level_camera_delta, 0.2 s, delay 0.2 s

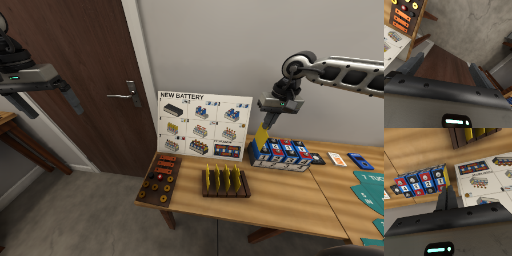R 278 313 357, -1 100 -1, -99 -1 12, 2. L -393 214 305, 0 100 0, -98 0 -17, 110. Base. Camera 536, 0 67 74, 100 0 0

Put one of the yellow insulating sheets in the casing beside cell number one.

R510512517501502499498 L500500500 B500500500
